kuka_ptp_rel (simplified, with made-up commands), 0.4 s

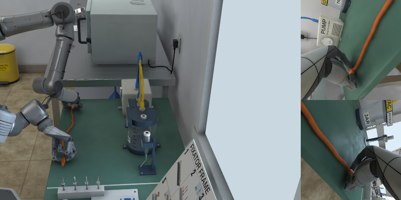R joints 77 38 -108 122 28 -98 90, 566 -130 6, 12 -56 -82, 98 21 0, 1, tips 18 39 121, 19 65 122, 7 47 72, -11 45 64. L joints 99 42 -127 121 -128 86 -69, 481 295 6, -11 57 -82, -98 -20 -1, 0, tips 18 -41 121, 21 -66 122, 7 -47 74, -11 -44 66. Torso joints 669. Base. Camera 990 -1243 919, -7 88 -48, 99 10 4

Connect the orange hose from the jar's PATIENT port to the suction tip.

R: PTP_REL {A1 1.43, A2 3.39, A3 1.41, A4 3.35, A5 -0.26, A6 1.25, A7 0.43}
R: GRIP(0.0)
R: SET_thumb({thumb_x 0.0, thumb_y -1.9, thumb_z 1.4})
R: SET_index({index_x 0.0, index_y 2.1, index_z 1.7})
R: SET_middle({middle_x 0.0, middle_y 1.1, middle_z -2.9})
R: SET_ring({ring_x 0.0, ring_y 1.1, ring_z -2.9})
L: PTP_REL {A1 3.64, A2 2.61, A3 0.92, A4 3.87, A5 -0.56, A6 0.92, A7 1.62}
L: GRIP(0.4)
L: SET_thumb({thumb_x 1.2, thumb_y 1.1, thumb_z 0.4})
L: SET_middle({middle_x 0.0, middle_y -0.1, middle_z -3.9})
L: SET_ring({ring_x 0.0, ring_y -1.6, ring_z -4.7})
